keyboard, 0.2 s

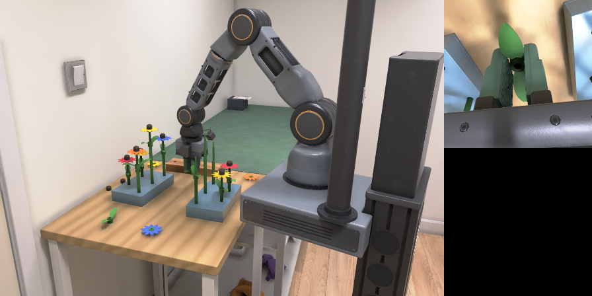R -97 468 1192, 0 100 0, 89 0 -46, 16. Base. Camera 544, 0 31 95, 100 -1 0

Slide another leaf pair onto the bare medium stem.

> d9 r44 s2 e7 x1
